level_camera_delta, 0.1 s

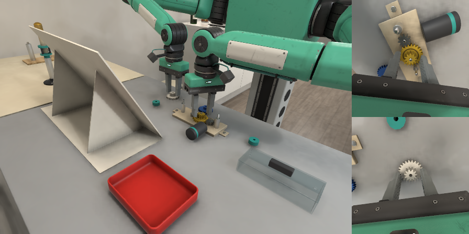R -2 324 752, 0 100 0, -73 0 68, 38. L 90 312 565, 0 100 0, -96 0 -29, 38. Base. Camera 354, 1 51 86, 100 -3 0

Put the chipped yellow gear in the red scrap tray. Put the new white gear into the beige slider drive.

R499505501500500500500 L500506500500500500500 B500500500
